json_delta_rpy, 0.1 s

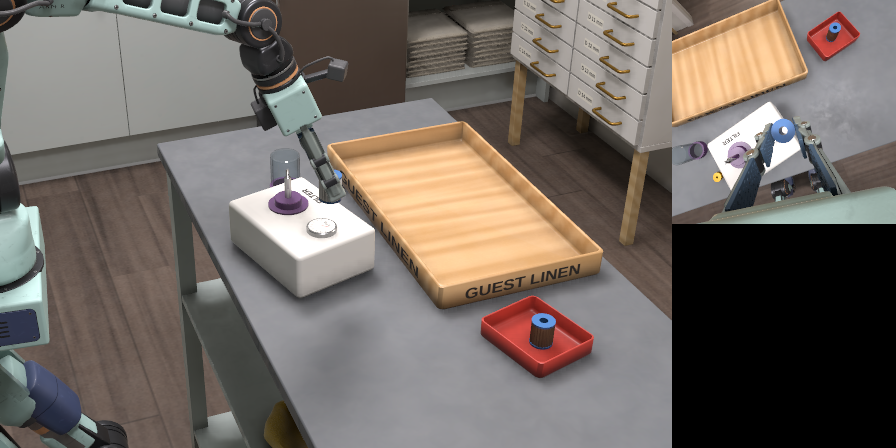R 527 -52 199, 39 0 -92, 1 -100 0, 33. Base. Camera 191 -1383 974, 21 82 -53, 97 -25 0

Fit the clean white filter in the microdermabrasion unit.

{"arm": {"position": {"x": -5.2, "y": 22.1, "z": 1.7}, "rotation": {"roll": 0.0, "pitch": -0.2, "yaw": 2.2}, "grip": 0.22}}
